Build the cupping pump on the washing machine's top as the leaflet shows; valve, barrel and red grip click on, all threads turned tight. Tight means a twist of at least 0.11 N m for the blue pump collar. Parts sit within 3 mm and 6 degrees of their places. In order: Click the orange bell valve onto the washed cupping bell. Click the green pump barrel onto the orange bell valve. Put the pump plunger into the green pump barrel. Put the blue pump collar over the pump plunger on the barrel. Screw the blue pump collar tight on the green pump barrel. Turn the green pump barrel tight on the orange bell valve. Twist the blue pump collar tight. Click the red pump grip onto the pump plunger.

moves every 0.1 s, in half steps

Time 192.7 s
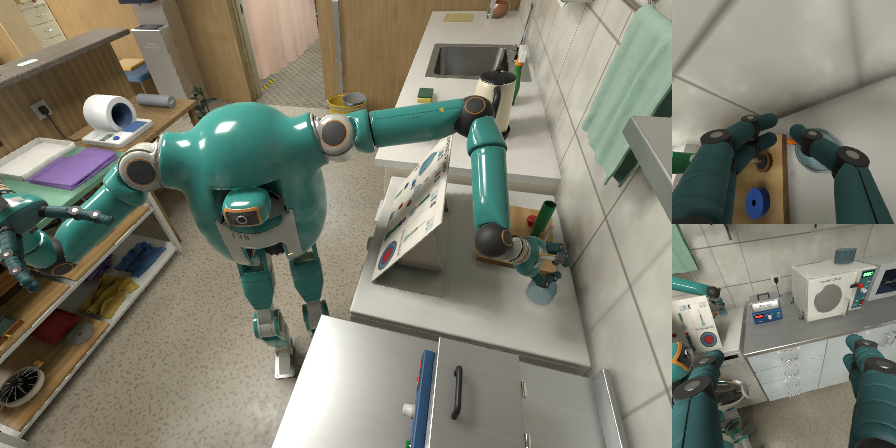C545 R375600347583537458453505412126t500425646i512574647m488574647e311651388 L617668373581559507461561431013t500515645i512485646m488485647e571598435

L517496515528540513500
L517500515529542515500
L515502517527542517500
L515506519525542519500
L517514519523540521500
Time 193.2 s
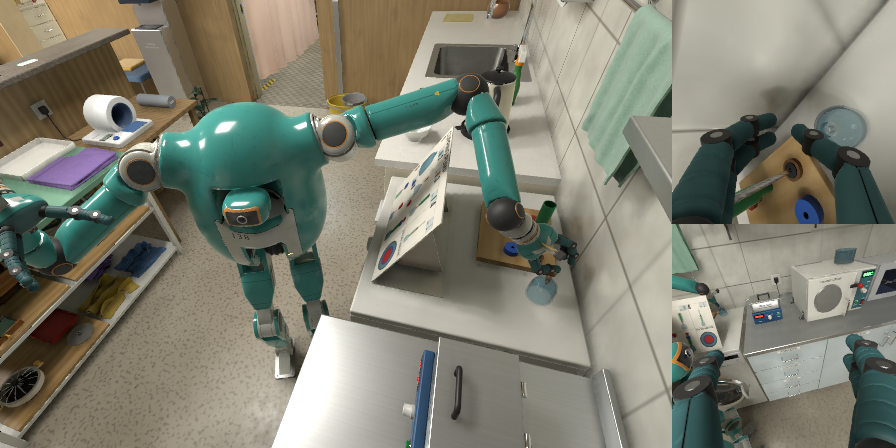C545 R375600347583537458453505412126t500425646i512574647m488574647e311651388 L621669378571570494431566470015t500517645i512484647m488484647e569589445

L517522519523538525500
L515528517523536529500
L513532516523528535500
L512534514524518541500
L510534510522512545500
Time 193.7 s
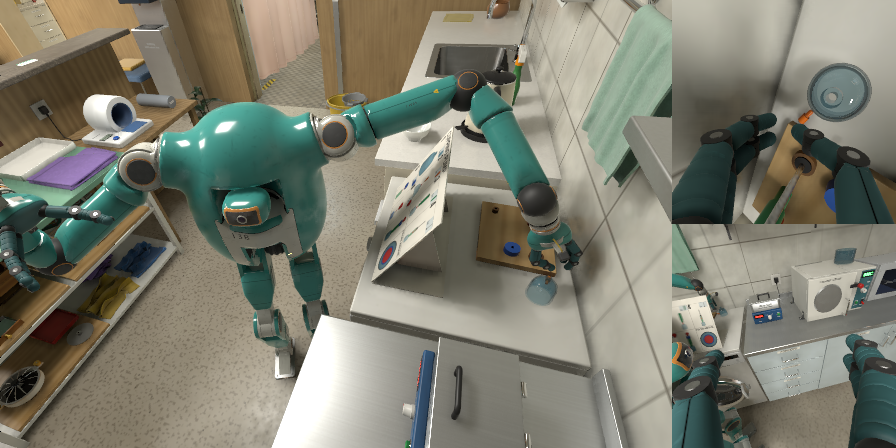C545 R375600347583537458453505412126t500425646i512574647m488574647e311651388 L624677382544590494410544505015t500517645i512484647m488484647e569589445

L506534508522508545500
L502528504517504537500
L500522502511502530500
L500514502507502518500
L500508502504502510500
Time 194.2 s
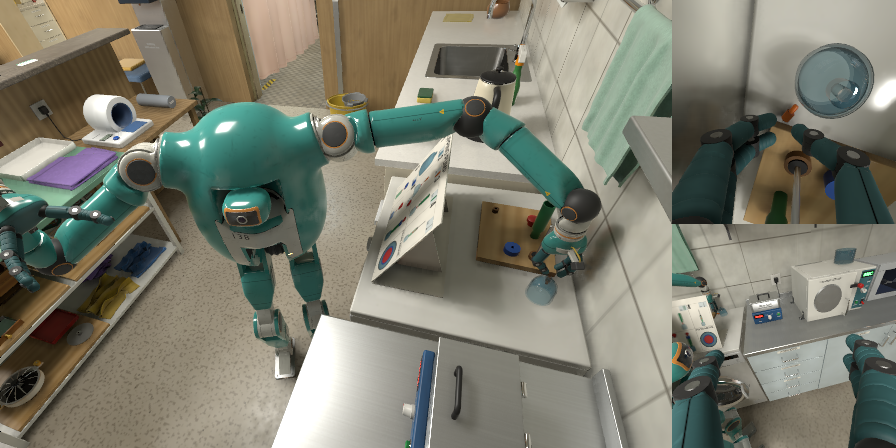C545 R375600347583537458453505412126t500425646i512574647m488574647e311651388 L625684384513599505402512513015t500517645i512484647m488484647e572600434

L500504500502500504500
hold
hold
hold
Lm500496499
hold
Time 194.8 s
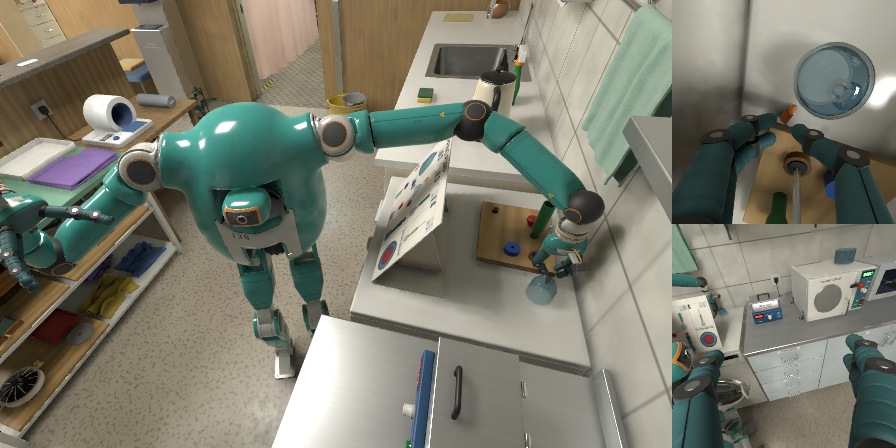C545 R375600347583537458453505412126t500425646i512574647m488574647e311651388 L625685384511599506401510513015t500517645i512484647m488484647e572601433

Lm500496499
Lm500494500
Lm500494501
Lm500493501
Lm500493500
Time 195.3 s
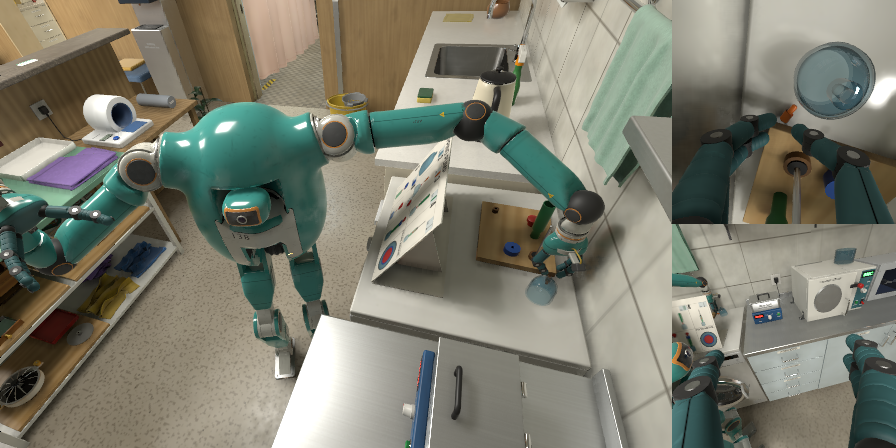C545 R375600347583537458453505412126t500425646i512574647m488574647e311651388 L625685384511599506401510513019t500517645i512484647m488476647e572601433

Lm500494500
Lm500494500
hold
hold
hold
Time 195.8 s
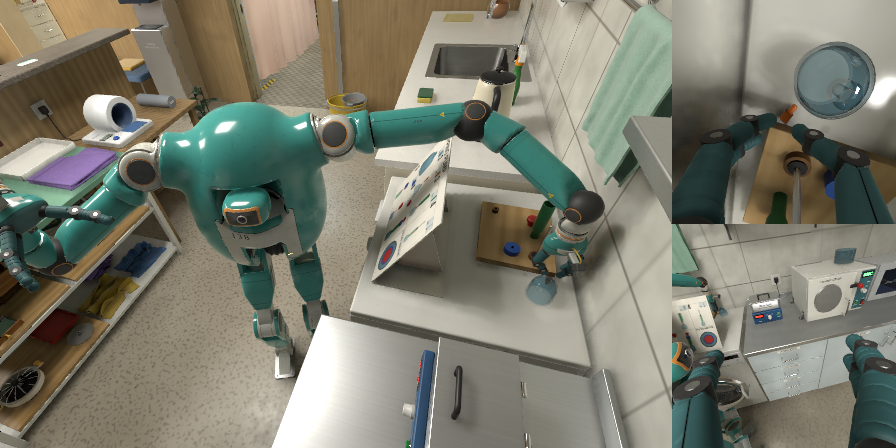C545 R375600347583537458453505412126t500425646i512574647m488574647e311651388 L625685384511599506401510513023t500517645i512484647m488468647e572601433

L500502500502502502500
L500506502502506506500
L502510500502510508500
L502512500502510508500
L500512500502508506500
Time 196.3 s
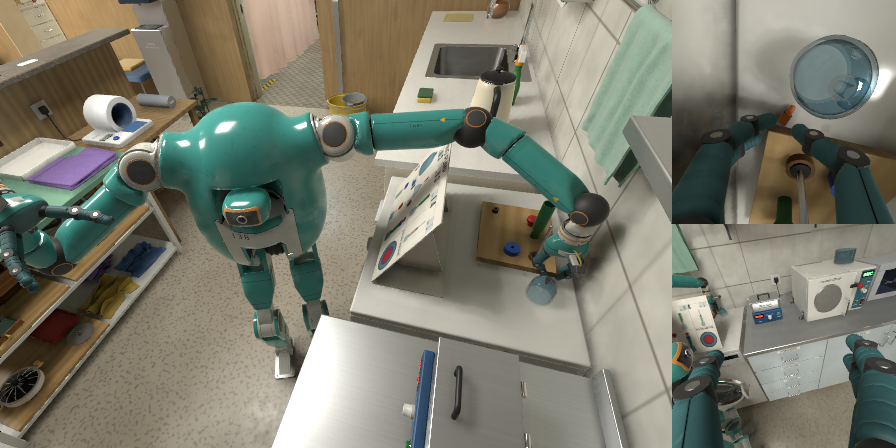C545 R375600347583537458453505412126t500425646i512574647m488574647e311651388 L625687384506600507402504519023t500517645i512484647m488468647e572604430

L500510500
L500510502
L500512500
L500512500
L502510500
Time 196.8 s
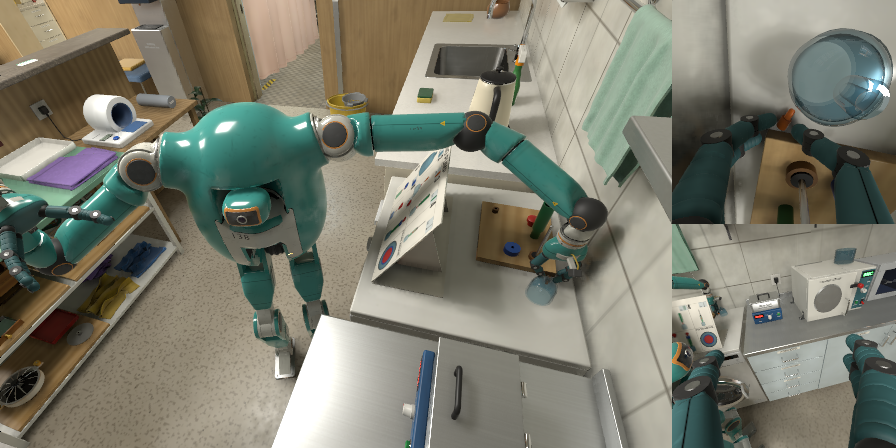C545 R375600347583537458453505412126t500425646i512574647m488574647e311651388 L625690384506600508402504520023t500517645i512484647m488468647e572606429

L500508500
L500506500
L500500500
hold
hold
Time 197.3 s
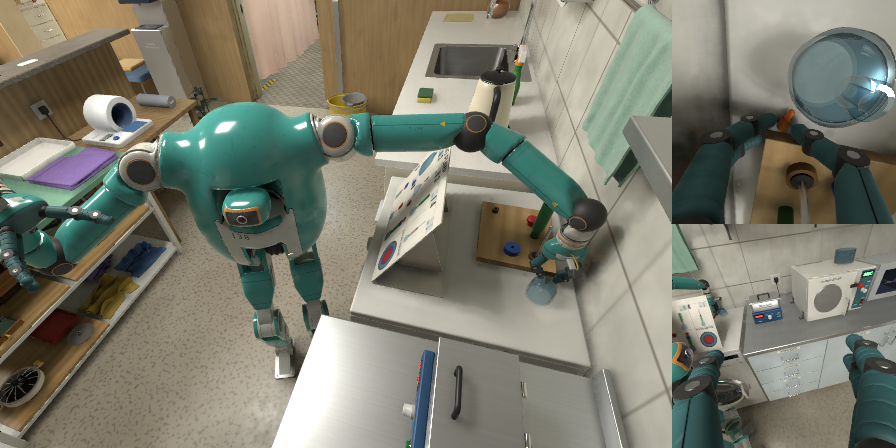C545 R375600347583537458453505412126t500425646i512574647m488574647e311651388 L625690384506600508402504520023t500517645i512484647m488468647e572607429

hold
hold
hold
L500502500
L500504500
hold
hold
Lt500498501i500502501
hold
hold
Lt500498500i500502500
Li500502500
Li500502500
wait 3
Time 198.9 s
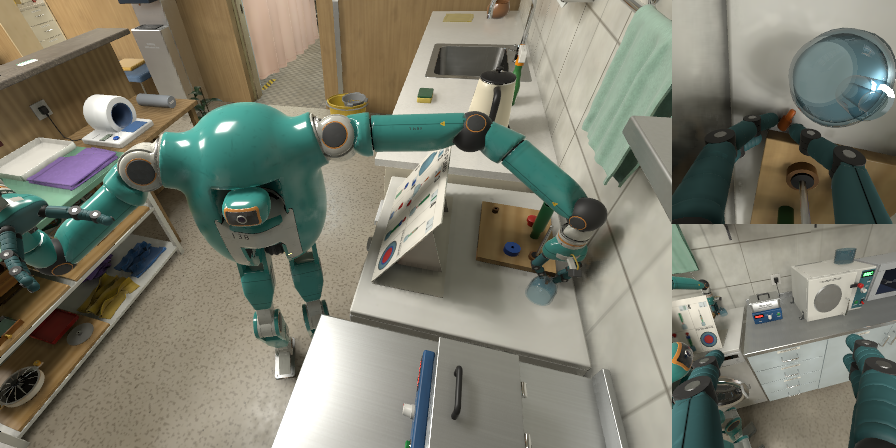C545 R375600347583537458453505412126t500425646i512574647m488574647e311651388 L625690384506600508402504520020t500514646i512486648m488468647e572606429

L500502500504500504500t500499500
L500502500504500506500
L498502498502500504500
L498502498502500502500
L498502500
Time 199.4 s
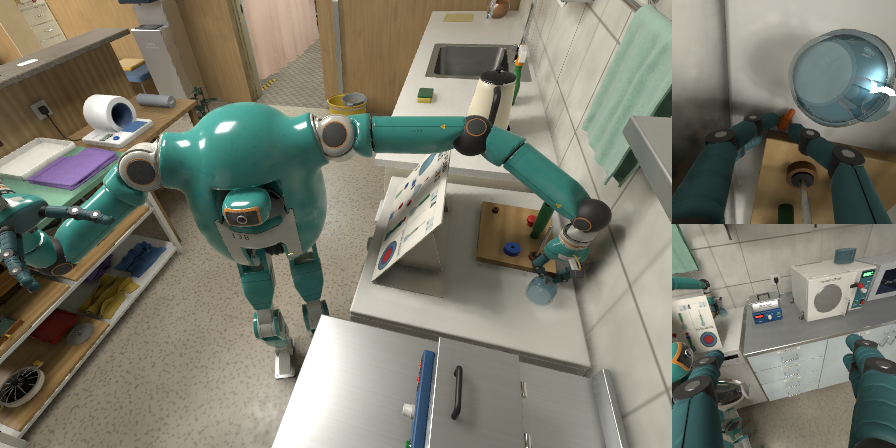C545 R375600347583537458453505412126t500425646i512574647m488574647e311651388 L625690384503599510402501520018t500513646i512486648m488468647e571608427

hold
hold
L500500500t500496500i500506499
hold
hold
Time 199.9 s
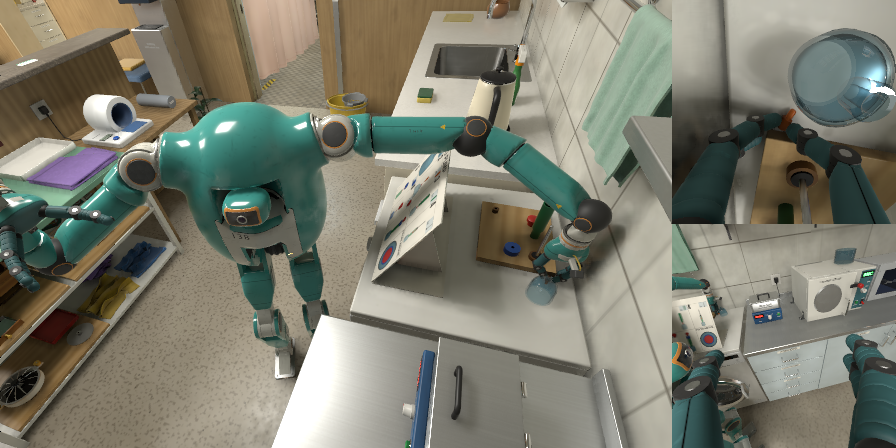C545 R375600347583537458453505412126t500425646i512574647m488574647e311651388 L625690384503599510402501520015t500511646i512489648m488468647e571608427

Lt500496499i500504499
Lt500495498
Lt500493497i500505499
hold
Lt500493496
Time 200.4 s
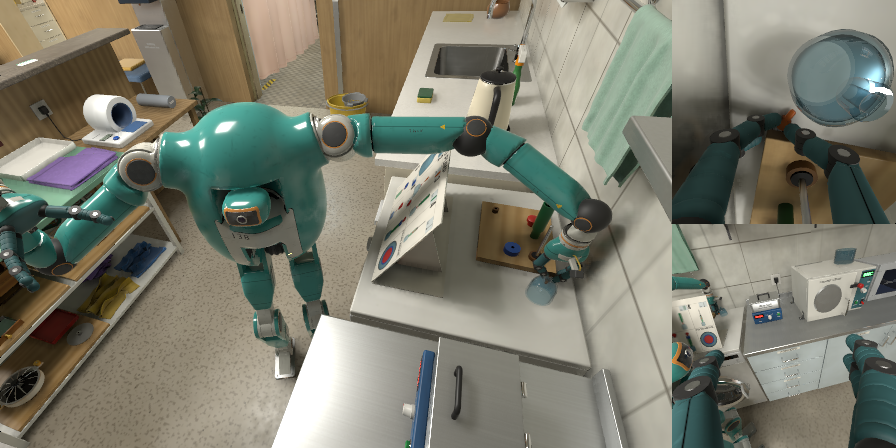C545 R375600347583537458453505412126t500425646i512574647m488574647e311651388 L625690384503599510402501520012t500508645i512489648m488468647e571608427

Lt500495497
hold
hold
L500500500
L500498500
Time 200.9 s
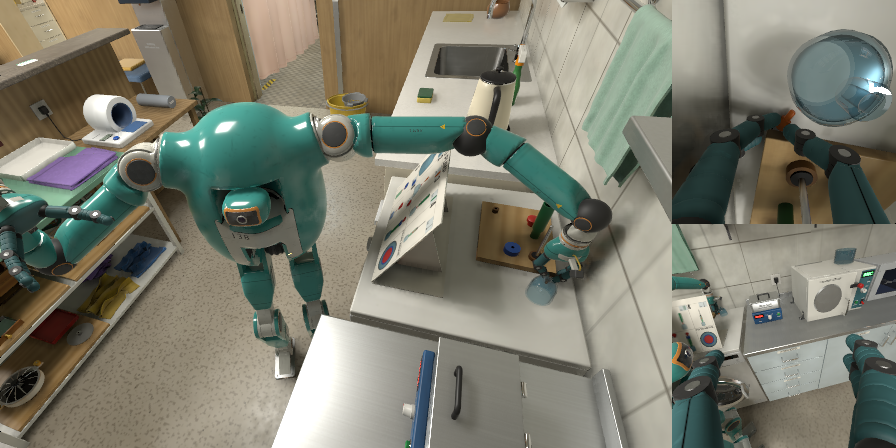C545 R375600347583537458453505412126t500425646i512574647m488574647e311651388 L625690384503599510402501520012t500508644i512488649m488468647e571608427

L500496500
L500494500
L500494500
L500496500
hold
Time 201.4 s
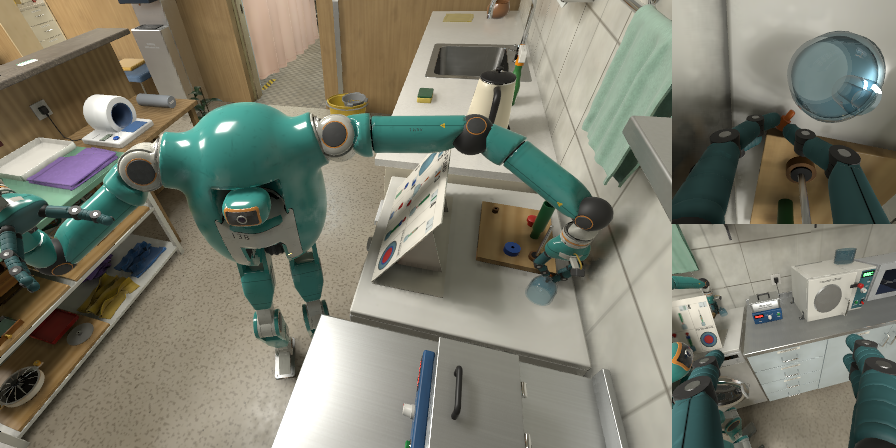C545 R375600347583537458453505412126t500425646i512574647m488574647e311651388 L625688384503599510402501520012t500508644i512488649m488468647e571607427

hold
L500496500
L500494500500500498500
L502488498498500494500
L502480498498500490500
L496470500493500480500
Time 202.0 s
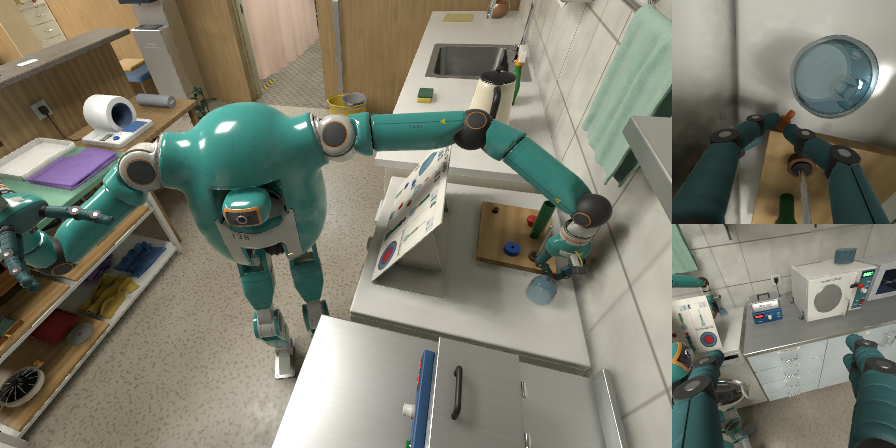C545 R375600347583537458453505412126t500425646i512574647m488574647e311651388 L625686384507599509402505520012t500508644i512488649m488468647e572604430

L490466500491500470500
L478460507491500470500
L464460509495500474500
L449468516503496486500
L437476522514492499500
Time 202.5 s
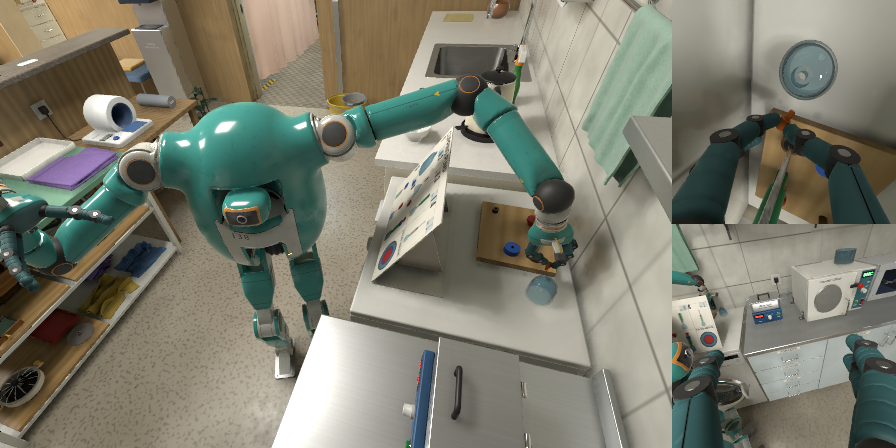C545 R375600347583537458453505412126t500425646i512574647m488574647e311651388 L618676386530595505406529519012t500507644i512488649m488468647e569589444

L435482532524490503500
L441488540528488499500
L458492556530486497500
L476496569530486495500
L491500574528488495500
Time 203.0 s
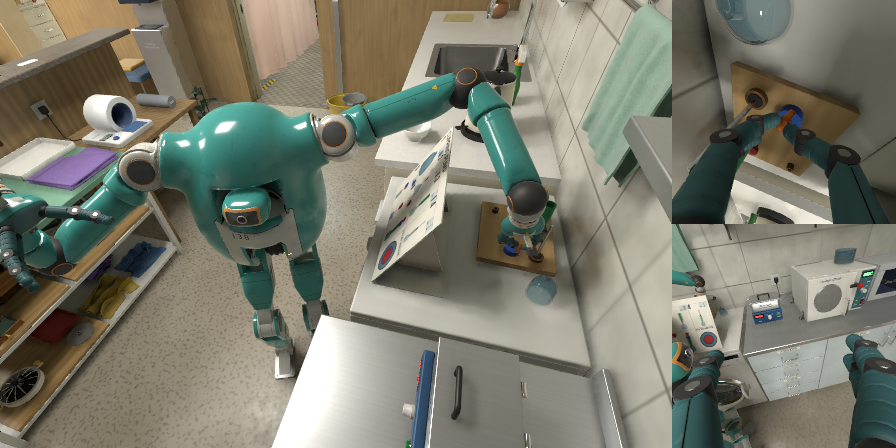C545 R375600347583537458453505412126t500425646i512574647m488574647e311651388 L605672400530590532405527515012t500507644i512488649m488468647e569587446

L497502574528488495500
L499500576528488493500
L503500576528488493500
L505502574526488489500
L505506574525490485500
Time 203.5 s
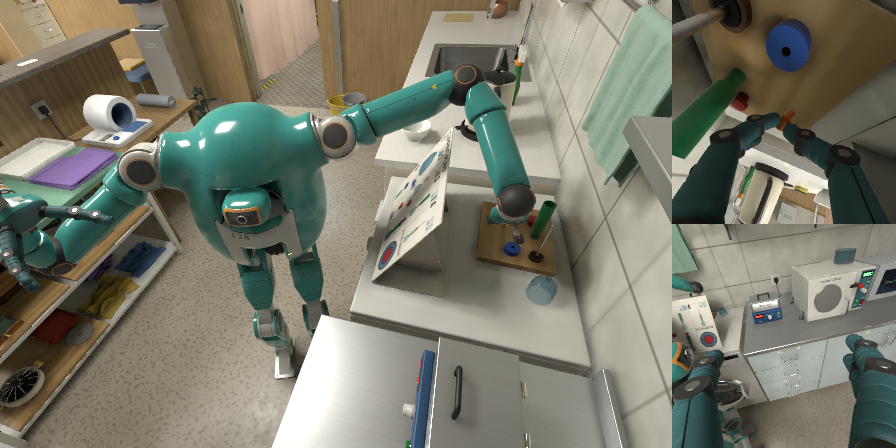C545 R375600347583537458453505412126t500425646i512574647m488574647e311651388 L605672422532576557406531511012t500507644i512488649m488468647e568586448

L505506574525492481500
L507508576525492479500
L511508576523492479500
L515512572521494479500
L516516561517496483500
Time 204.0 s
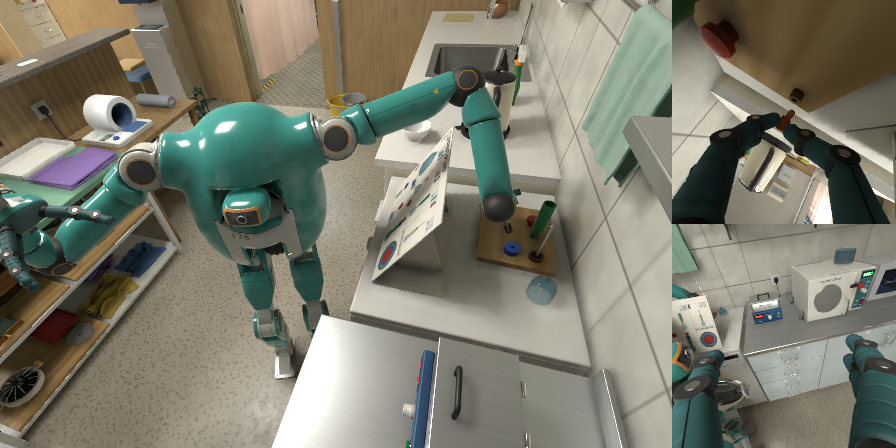C545 R375600347583537458453505412126t500425646i512574647m488574647e311651388 L607674443540554574412546513012t500507644i512488649m488468647e569587448

L514518550514496489500
L511516534510496492500
L507514522506498496500
L504510512502500498500
L502506506502500498500
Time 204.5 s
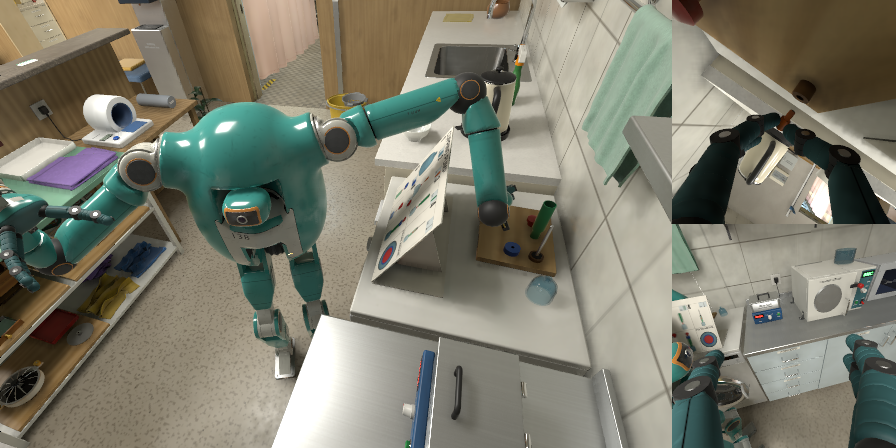C545 R375600347583537458453505412126t500425646i512574647m488574647e311651388 L610677452541545579415550515012t500507644i512488649m488468647e570591447

hold
hold
hold
L500502500500500498500
L500506498498500496500
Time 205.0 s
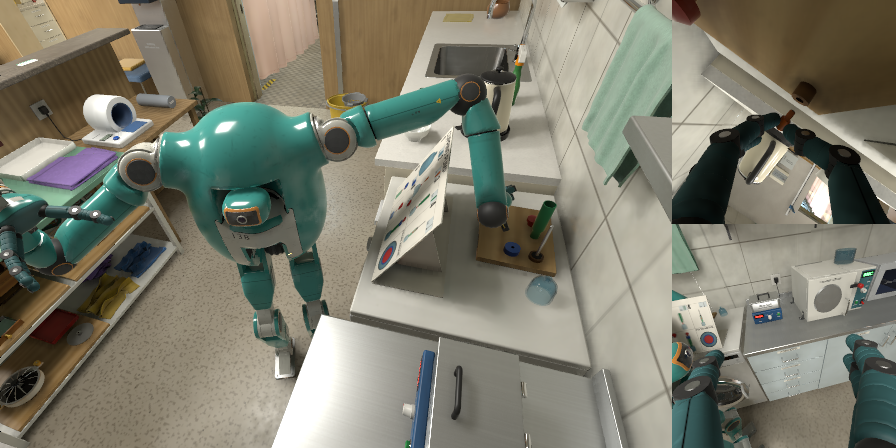C545 R375600347583537458453505412126t500425646i512574647m488574647e311651388 L610678452542544579416552515012t500507644i512488649m488468647e570592447

L498510496498500496500
L500512496498500494500
L500512496498500494500
L500508496498500494500
L500506496
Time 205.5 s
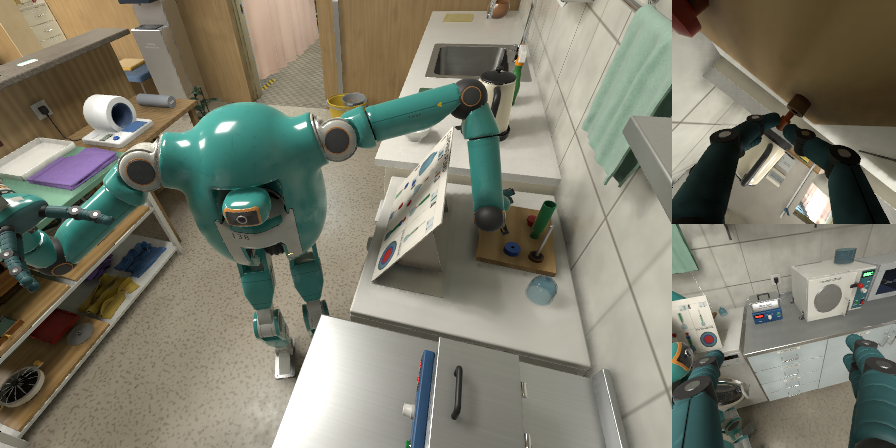C545 R375600347583537458453505412126t500425646i512574647m488574647e311651388 L610681451544544578419556514012t500507644i512488649m488468647e571594446

L498504496500500498500
L498502496
L500500496
L500500496
hold
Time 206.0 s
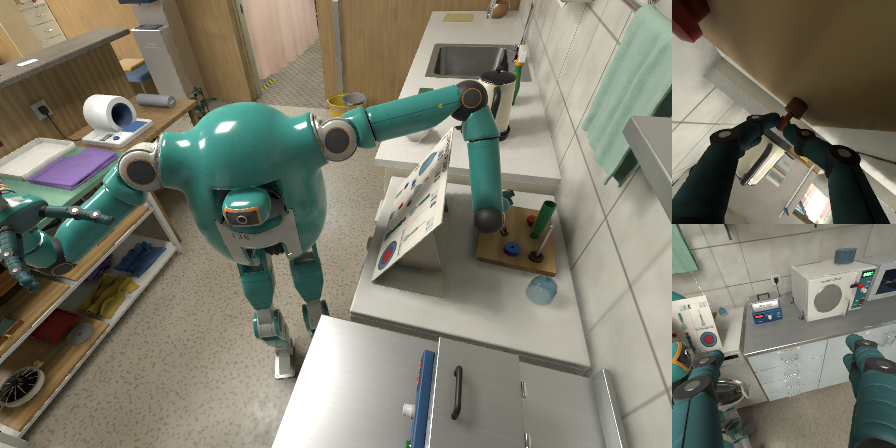C545 R375600347583537458453505412126t500425646i512574647m488574647e311651388 L610681450544543579419557514012t500507644i512488649m488468647e571595446

L500500498t500502502
Lt500503502
hold
hold
Lt500499500
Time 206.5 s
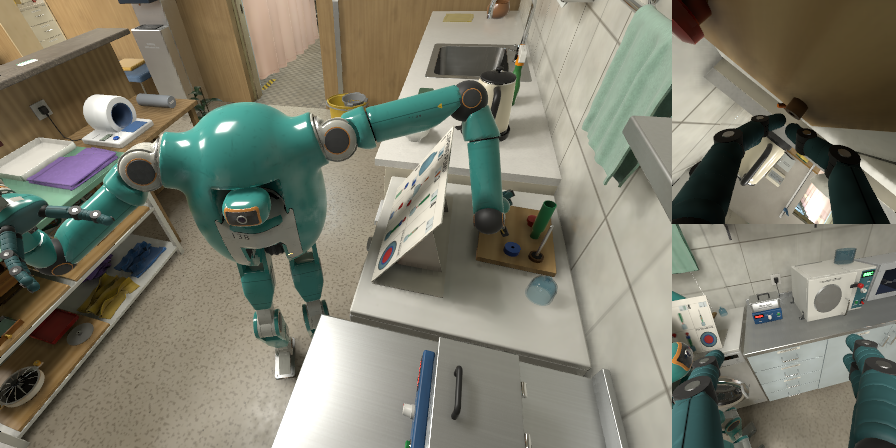C545 R375600347583537458453505412126t500425646i512574647m488574647e311651388 L610681450544544579419557514012t500510646i512494647m488468647e571595445

Lt500499500
hold
hold
hold
hold
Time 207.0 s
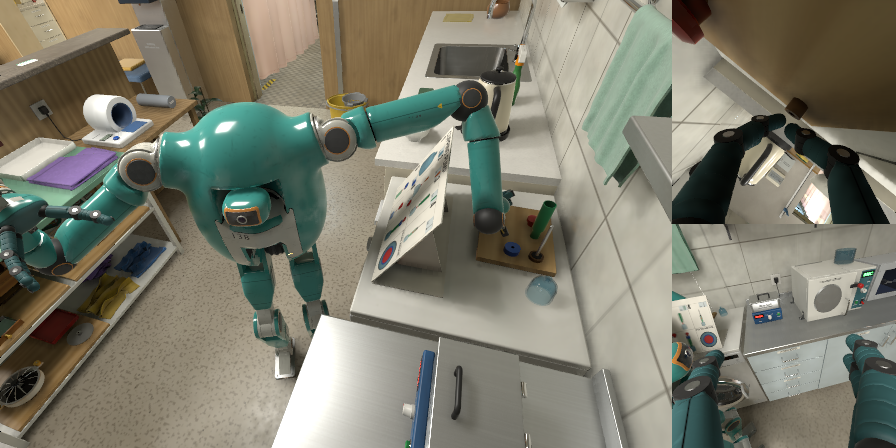C545 R375600347583537458453505412126t500425646i512574647m488574647e311651388 L610681450544544579419557514011t500509646i512494647m488468647e571595445

hold
hold
hold
hold
L500490502496500502500t500510500i500488500m500514500
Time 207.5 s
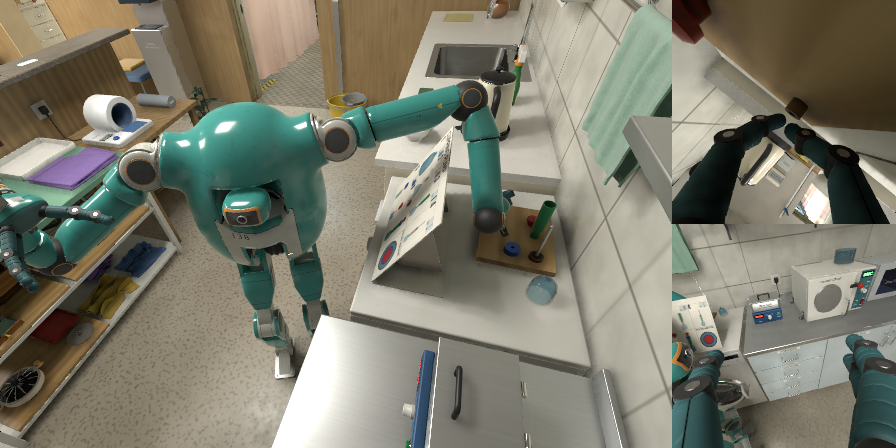C545 R375600347583537458453505412126t500425646i512574647m488574647e311651388 L610681450544544578419556514011t500509646i512494647m488468647e571595445

L500478504490502504500
L502462508478502511500
L505452514467502515500e462412557
L509448526459504520500
L513454538455506522500
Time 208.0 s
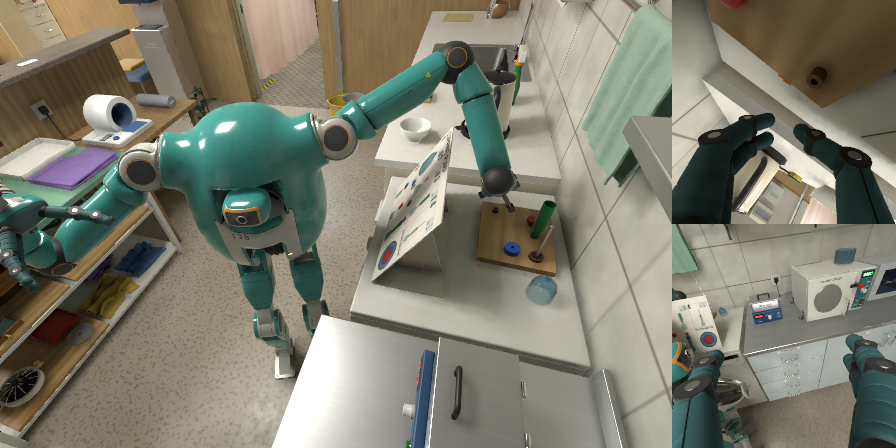C545 R375600347583537458453505412126t500425646i512574647m488574647e311651388 L611670454538569561412547502019t500519646i512482647m488482647e562576457

L517466539459504520500
L517478533465504517500
L513488524476502511500
L507494514488500504500
L502498506494500502500
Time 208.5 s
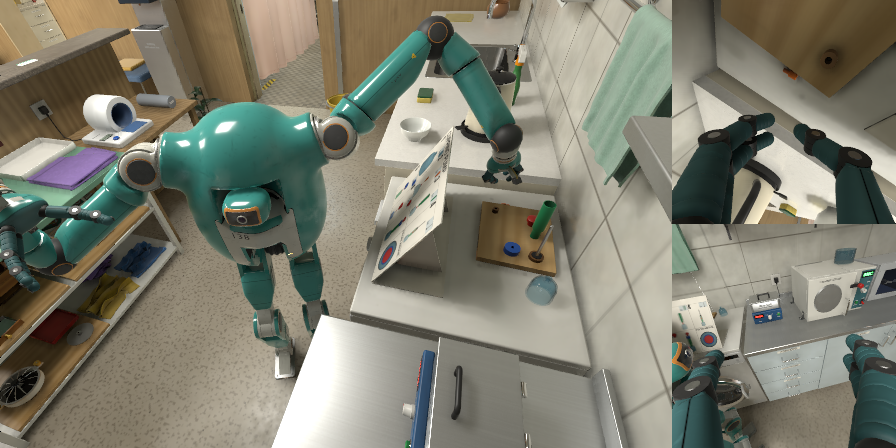C545 R375600347583537458453505412126t500425646i512574647m488574647e311651388 L614666460531585542407537493020t500519646i512482647m488482647e552565468

hold
L500500500
hold
Lt500504500i500497500m500497500
L502502500500492498500t500505500i500495500m500496500
L502504500496482496500i500496500
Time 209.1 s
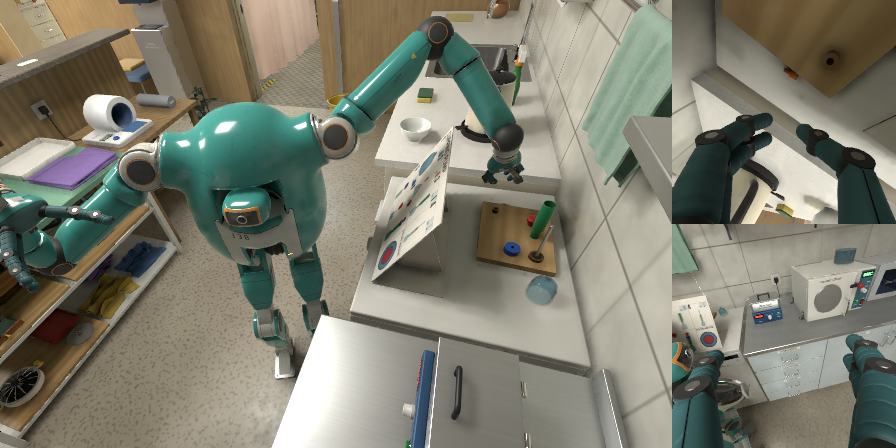C545 R375600347583537458453505412126t500425646i512574647m488574647e311651388 L614666460530586542408538489026t500523646i512479647m488479647e552566468

L504506500490464494500
L506510500486448493500
L510514498484434491500
L512516498482426489500
L512516500482422487500e522526489
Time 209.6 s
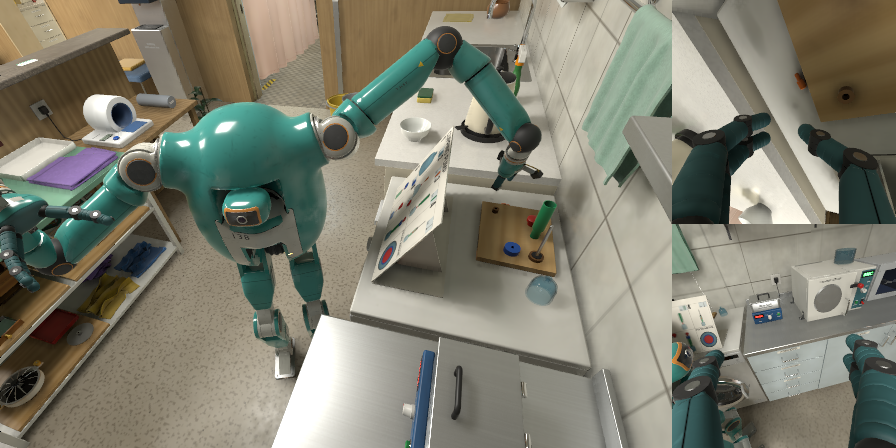C545 R375600347583537458453505412126t500425646i512574647m488574647e311651388 L616670460513590542435540435029t500524646i512478647m488478647e557570465

L510516500482422487500e518526493
L510518500480424487500
L512520500480424487500
L512520502482422487500
L512522502482424487500
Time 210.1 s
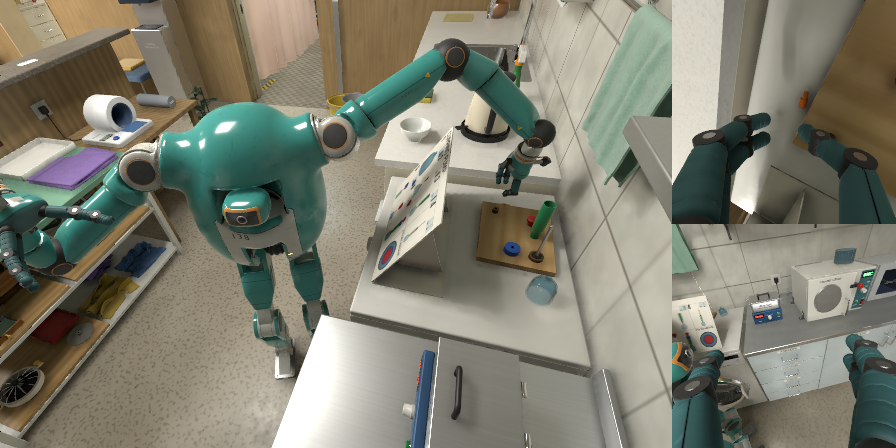C545 R375600347583537458453505412126t500425646i512574647m488574647e311651387 L619675459498596529503529404029t500524646i512478647m488478647e561576462

L512522502480422487500
L514522501480422487500
L514524501480422487500
L514524501480424487500
L512522502484432489500
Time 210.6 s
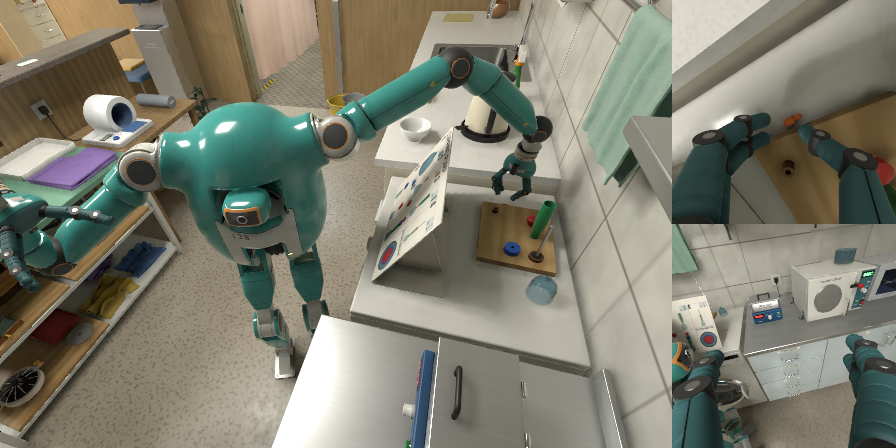C545 R375600347583537458453505412126t500425646i512574647m488574647e311651387 L623682459497600507570507429029t500524646i512478647m488478647e564580460

L510520500486442491500
L508514500490462492500
L504508500494480496500
L500504500498492498500
hold
